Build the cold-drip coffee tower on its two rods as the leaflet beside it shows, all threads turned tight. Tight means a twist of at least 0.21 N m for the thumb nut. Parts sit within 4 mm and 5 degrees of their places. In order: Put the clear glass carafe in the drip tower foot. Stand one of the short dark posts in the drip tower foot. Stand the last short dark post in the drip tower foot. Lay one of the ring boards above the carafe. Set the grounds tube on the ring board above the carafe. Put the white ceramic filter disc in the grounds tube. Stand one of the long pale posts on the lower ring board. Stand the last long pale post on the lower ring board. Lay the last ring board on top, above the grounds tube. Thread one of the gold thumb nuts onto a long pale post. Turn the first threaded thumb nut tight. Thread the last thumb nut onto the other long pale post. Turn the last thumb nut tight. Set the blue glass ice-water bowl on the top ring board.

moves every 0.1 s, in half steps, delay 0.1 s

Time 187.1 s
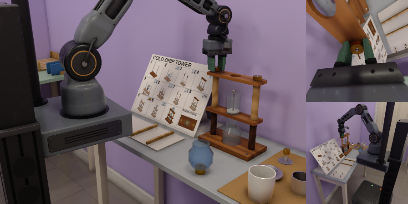C519 R555578557500600501400500497029e484494525

R500500502500604500500
R500500502500602500500
R500500500500604500500
R500500500500596500500
R500500500500560500500
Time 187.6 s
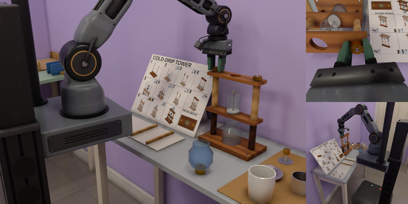C519 R555578557501600500433500575029e484494525

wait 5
R500502502
hold
hold
R500502502500500500510
R500502502500500500509
hold
hold
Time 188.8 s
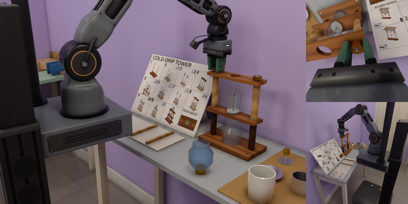C519 R555578557501600500440500580029e484494525

hold
hold
R500500498500476500500
R500500500500434500500
R500498500500406500500
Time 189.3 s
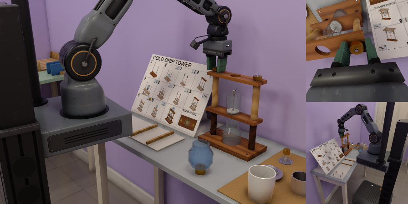C519 R555579557501600500429500570038e484494525

R498500500500400500500
R498500500500396500500
R500500500500396500500
R500500500500396500500
R500500498500398500500
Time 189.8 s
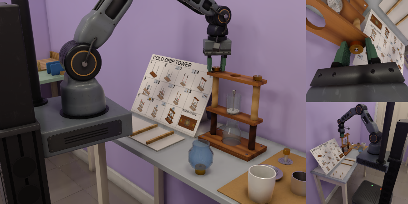C519 R555579557500600501402501480038e484494525

R500500498500398500500
R500500500500396500500
R500500500500398500500
R500500500500398500500
R500500498500398500500
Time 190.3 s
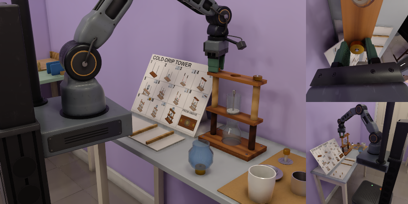C519 R554579557500600501463501407038e484494525

R500500498500398500500
R500500500500396500500
R500500500500398500500
R500500500500398500500
R502500500500398500500
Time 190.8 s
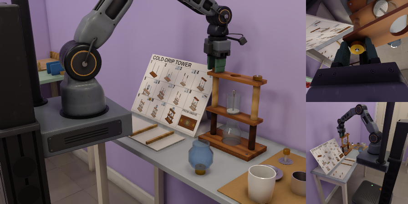C519 R554579557499600500557500418038e485494525

R502500500500396500500
R500500500500396500500
R500500500500398498500
R500500500500398498500
R500498500500398500500
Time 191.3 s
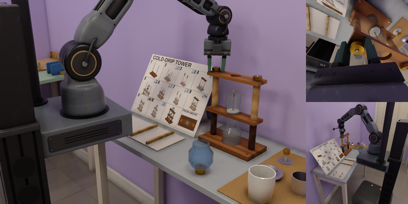C519 R555579557500600500599500513038e484494525

R500498500500398500500
R502500500500398500500
R500500500500396500500
R500500500500398500500
R500500500500396500500
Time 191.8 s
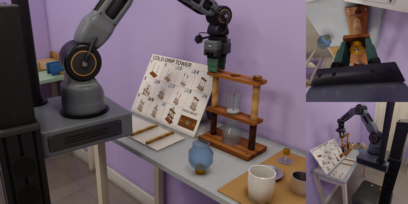C519 R555578557500600500552500585038e484494525

R500500500500422500500
R500500500500462500500
hold
hold
R500500500500502500462
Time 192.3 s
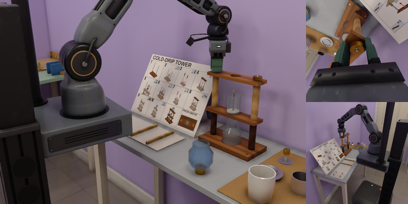C519 R555578557501600500509500600038e484494525

hold
R500500500500500500500
hold
hold
hold
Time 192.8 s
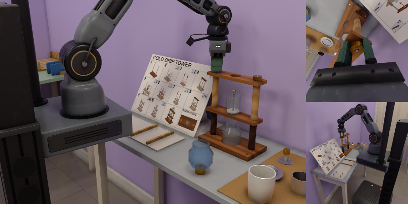C519 R555578557501600500509500600029e484494525

R500500500500524500500
R500500500500568500500
R500500500500596500500
R500500500500606500500
R500500500500608500500
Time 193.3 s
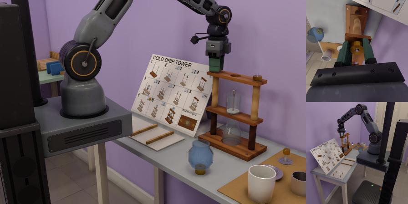C519 R555579557500600500567500574029e484494525

R500500500500608500500
R500500500500608500500
R500500500500608500500
R500500500500606500500
R500500500500606500500
